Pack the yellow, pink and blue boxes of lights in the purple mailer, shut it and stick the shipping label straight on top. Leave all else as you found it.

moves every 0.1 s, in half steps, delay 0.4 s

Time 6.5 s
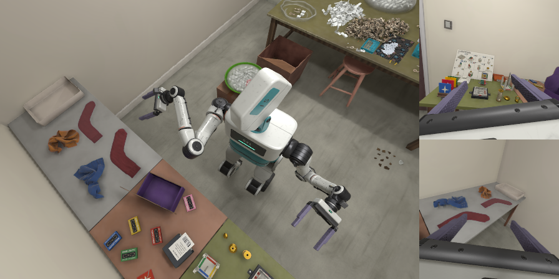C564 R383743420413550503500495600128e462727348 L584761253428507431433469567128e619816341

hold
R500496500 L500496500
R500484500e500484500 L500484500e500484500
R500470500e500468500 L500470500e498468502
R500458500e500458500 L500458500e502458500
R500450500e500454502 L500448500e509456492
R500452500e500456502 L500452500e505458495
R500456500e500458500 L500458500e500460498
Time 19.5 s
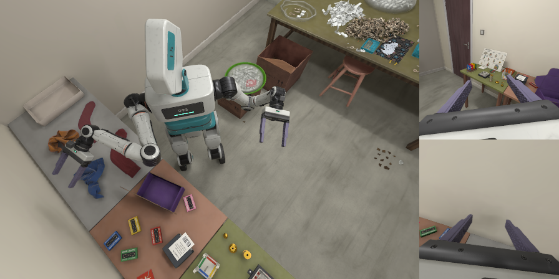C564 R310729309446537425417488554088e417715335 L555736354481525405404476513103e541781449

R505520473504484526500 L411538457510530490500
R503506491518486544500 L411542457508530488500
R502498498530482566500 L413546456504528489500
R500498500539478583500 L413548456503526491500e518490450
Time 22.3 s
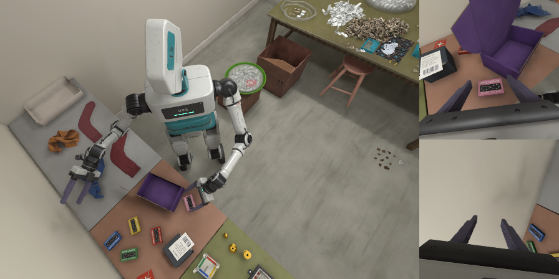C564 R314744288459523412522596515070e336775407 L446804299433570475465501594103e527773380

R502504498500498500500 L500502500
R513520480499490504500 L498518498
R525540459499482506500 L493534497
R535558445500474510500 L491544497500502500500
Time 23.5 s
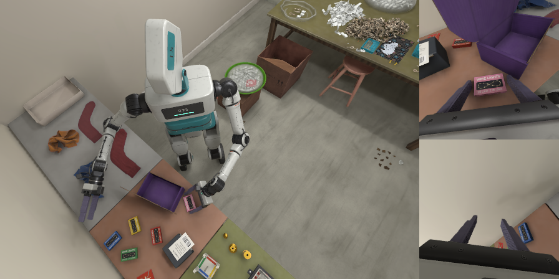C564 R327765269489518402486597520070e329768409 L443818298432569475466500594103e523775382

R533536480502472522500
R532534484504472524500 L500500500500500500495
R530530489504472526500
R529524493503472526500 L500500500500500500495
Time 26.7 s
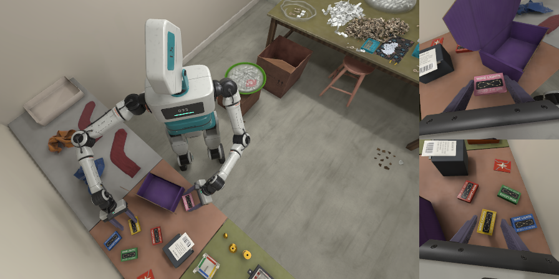C564 R365804268523588459413500451070e323724362 L443810298433570475466501594086e524774380

R505544495498506500500 L509464505506472499500
R505546495498508500495 L507458505508466499500
R505544495500508500500e514510485 L505456507508464497500
R503538495500506500500 L502456510508464497500
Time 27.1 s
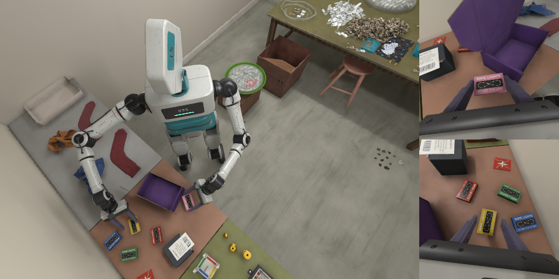C564 R365807267522588459412500453070e323725362 L444807298434570473461499592086e524774381

R504520497500504500495 L488458514507466495500
L474460517505466493500e455504488
R500500498500500500495 L450466519503466493500e436504485
L425476523499468494500e440490472
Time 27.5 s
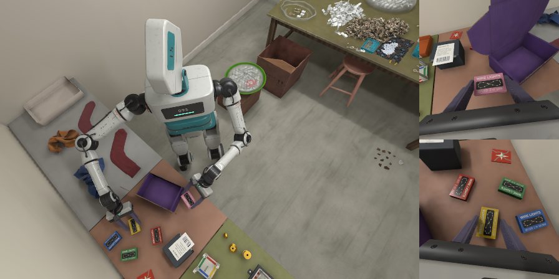C564 R366817266520588457409500458065e326728359 L445798300444573461438495579086e526775383

R500500500500500500495 L408486522493472497500e452474460
L402498519492478499500e454466457
R500500500500500500495 L400506518492484503500e455454453
L400510518493486505500e457436442
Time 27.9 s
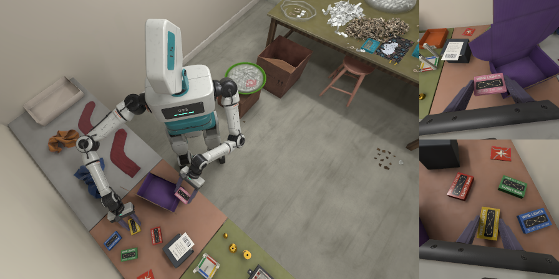C564 R366819266519588457409500459054e327729358 L437790304459576450420496560086e517776381

L409528516493488505500e456432445
L425548513494490503500e455440461
L455566508496494503500e468460477
R500500500500500500505 L480580503e486478488
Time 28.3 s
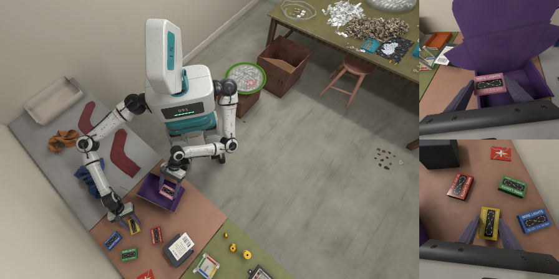C564 R366819266519588457409500459053e327729358 L415790308468573439411500546086e505768371

L494582501e495488493
R502496500 L498574500e493490495
R500482500 L500556500e491494497
R500466500 L500536502502500500513e494496499
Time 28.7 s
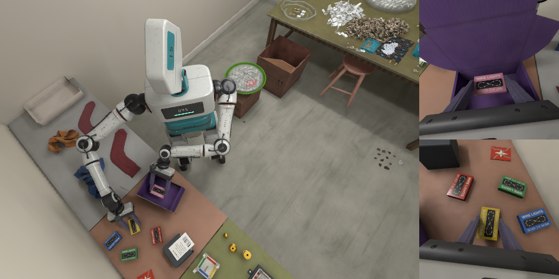C564 R366819266519588457409500459053e327729358 L401801311472569433408501540086e496756362

R500460500 L502518502e496498499
R500464500
R500480500
R500494500 L500500500
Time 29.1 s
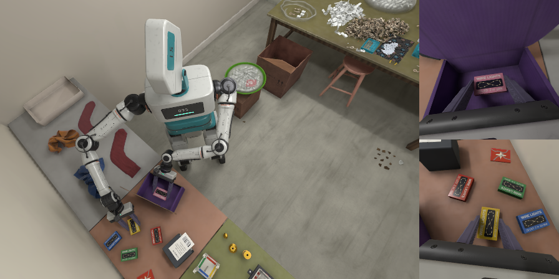C564 R366816266519588457409500459053e327728359 L401816310471569434408500540086e494754361

hold
hold
hold
R500500500
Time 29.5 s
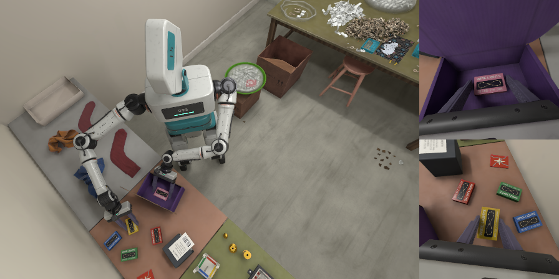C564 R366810266519588457409500459053e325726360 L401817311471570434408500540099e493753361

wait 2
R476488514500498500500 L500468500
R451476531502496500500 L502436500
R430468543504494497500 L508412501500502502500
R423466550506492497500 L521404504504504501500
R421464557506492497500 L548416508509508503500
R423464560506492497500 L573436510513514504500e599456485
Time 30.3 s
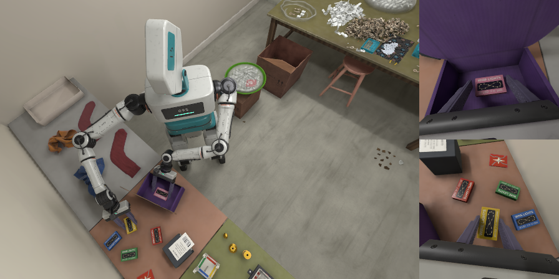C564 R362809268519589458409500458053e324725362 L401812311471570434408500540099e494752361

R428464565504492497500 L589454511515516505500e619462497
R433464573504492499500 L596464514517518505500e628466512
R443468583506492499500 L600470515515518505500e624468525
R457472589506490497500 L602476517515518505500
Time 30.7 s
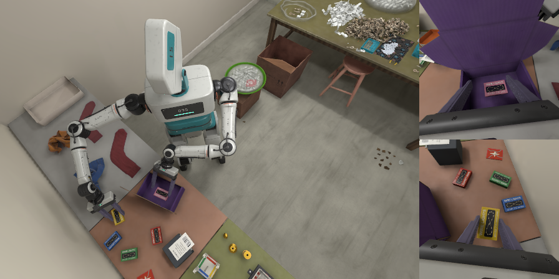C564 R345801280524589462412503453053e316721375 L409794312467572439410497544099e503744356

R480480595504488497500 L603484519513518506500
R505488601502490500500 L602488517507518507500
R533498598502490500500e498486582 L604500516503516508500
R554504588502490498500e503490573 L604510516499514508500
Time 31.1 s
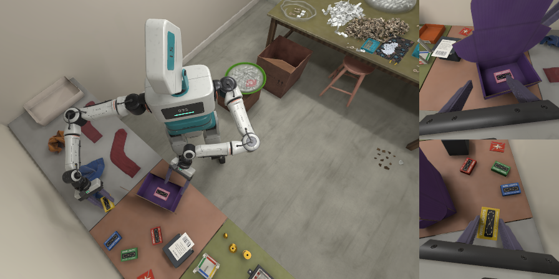C564 R332793297527590466415506448053e310716391 L430786315457577453418487555099e531736358

R570506575502492498500e505486554 L602520517493514509500
R584506562500492500500e505488540 L598526515488512510500
R596504540498492500500e502496514 L592524512477510510500
R601502519498492500500 L585520508469508509500
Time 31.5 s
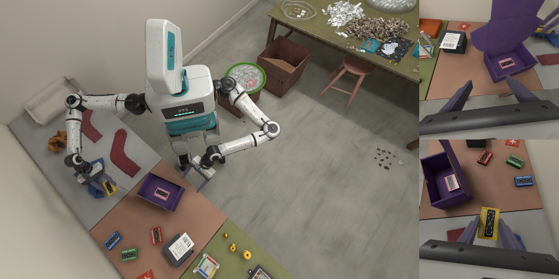C564 R335791319530590469419507441053e309712410 L453784319447576462426480565099e556732372

R603502498498492500500 L568514504467506510500
R602500482496494499500 L553506501465502510500
R600500468496496499500 L538502499469500507500
R599498462496496501500 L524500500476500504500
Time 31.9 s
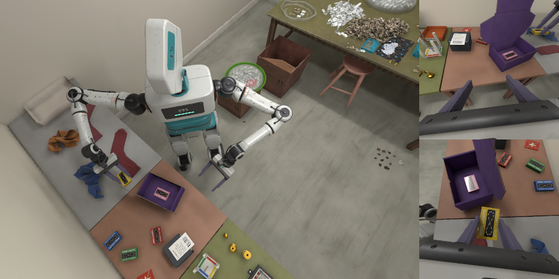C564 R355792330532590470423506437053e310709419 L475789322438566458434484573099e573732394

R596498459496496501500 L512500498488500502500e504492510
R596498457494498501500 L504502497496500501500
R594502457494498501500
R587514462496496501500e537526398
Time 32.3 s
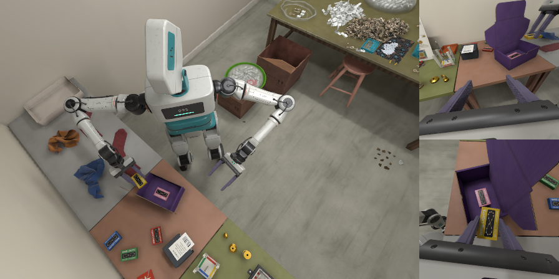C564 R377792325533589469426504433053e309712405 L486790322433549445435498576099e579732411

R555542476
R523568490
R504578499
R498574500
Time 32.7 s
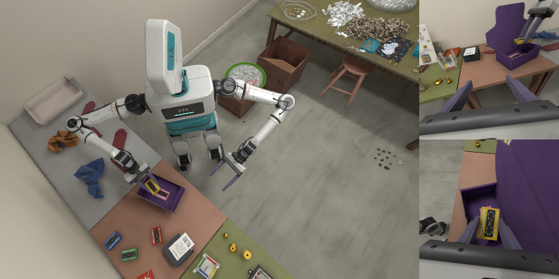C564 R399793316532589467428501431053e313720381 L487790322433547443435500576099e579731412

R498556500
R500536500498500500513
R498516500
hold
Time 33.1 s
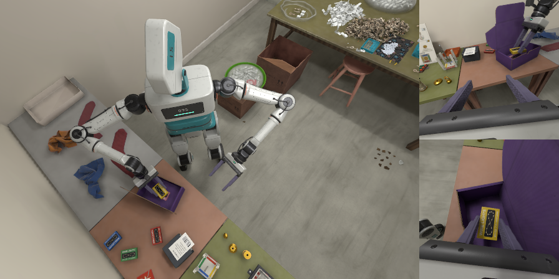C564 R404807314533588467428500430053e318725370 L486790322433547443435500576099e579731412

hold
R500500500
hold
hold
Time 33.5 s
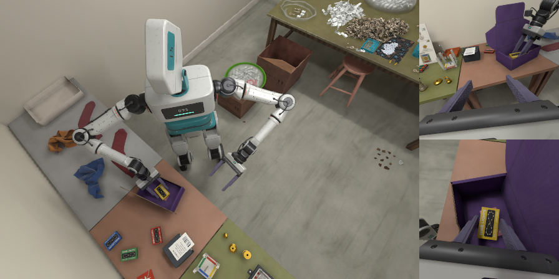C564 R404814314533588466428500430066e319728369 L486790322433547443435500576099e579731412

R500468500
R496436503502502500504
R477420510502508500500
R454420518502514500500
R428442527504524499500
R409468536508530499500
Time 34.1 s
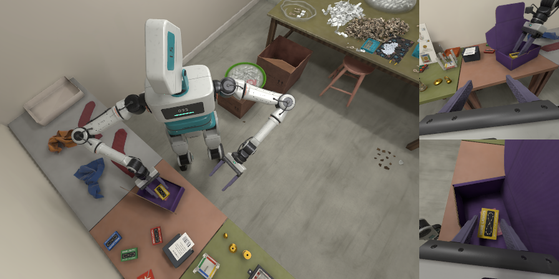C564 R404809314533588466428500431066e319727370 L486790322433547443435500576099e579731412

R399484540508532499500
R397490538506534499500
R396490534506536499500e490470603
R400490530506536497500e499478598
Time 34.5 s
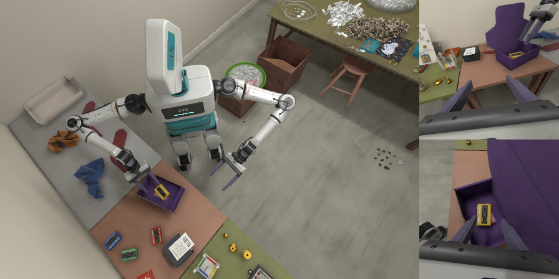C564 R391794319528589464419502442070e313720382 L486790322433547443435500576099e579731412

R405488517503536495500
R410488506503538495500
R419488492503538495500
R429486476499536496500
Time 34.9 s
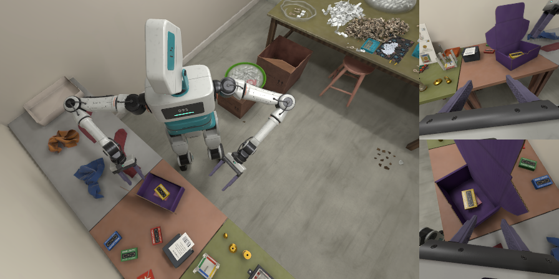C564 R368792327520590462406506466070e309711406 L486790322433547443435500576099e579731412

R438486460497536496500
R448486446495538495500
R457490430493536495500
R465494417494536499500
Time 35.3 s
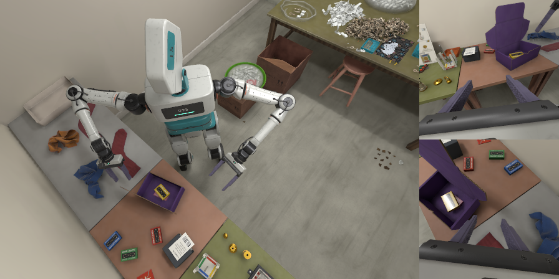C564 R350789327512590458401510494070e310708420 L486790322433547443435500576099e579731412

R475502403492536503500
R483508393493532505500 L500500500
R493514392493528509500
R500518394494526511500
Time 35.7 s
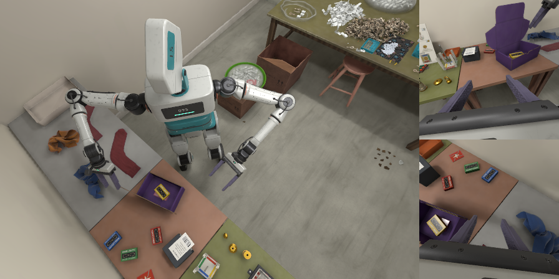C564 R338786312501588453404515524070e309710411 L486790322433547443435500576099e579731412

R506520395494524513500
R510522395496522513500
R512524394496520513500e557528386
R512526396496520515500e569524393
